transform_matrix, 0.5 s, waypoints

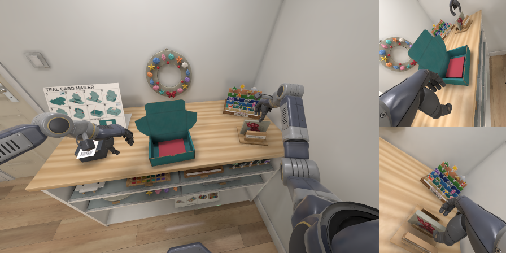R 638 -487 978, 1 0 -100, 96 -26 1, 46, tips 15 14 124, 24 76 125, 6 76 126, -10 40 66, -22 39 60. L 508 206 996, 4 -4 -100, -66 75 -5, 44, tips 15 -17 124, 21 -76 125, 4 -76 125, -12 -77 122, -28 -79 109. Base. Camera 117 -13 1430, 73 -11 -67, -15 -99 0
right matrix: 0.263 0.965 0.006 0.638 0.965 -0.263 -0.003 -0.487 -0.001 0.007 -1.000 0.978; gripper: 0.046; thumb: 0.015 0.014 0.124; index: 0.024 0.076 0.125; middle: 0.006 0.076 0.126; ring: -0.010 0.040 0.066; little: -0.022 0.039 0.060
left matrix: -0.746 -0.665 0.037 0.508 -0.666 0.745 -0.036 0.206 -0.004 -0.051 -0.999 0.996; gripper: 0.044; thumb: 0.015 -0.017 0.124; index: 0.021 -0.076 0.125; middle: 0.004 -0.076 0.125; ring: -0.012 -0.077 0.122; little: -0.028 -0.079 0.109
base: 0.000 0.000 0.000

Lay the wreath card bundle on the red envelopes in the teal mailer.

right matrix: 0.264 0.965 0.008 0.638 0.965 -0.264 -0.004 -0.489 -0.002 0.008 -1.000 0.942; gripper: 0.028; thumb: 0.015 0.023 0.124; index: 0.024 0.066 0.125; middle: 0.006 0.064 0.126; ring: -0.010 0.041 0.065; little: -0.021 0.039 0.059
left gripper: 0.045; thumb: 0.015 -0.016 0.124; middle: 0.004 -0.077 0.126; little: -0.027 -0.078 0.109
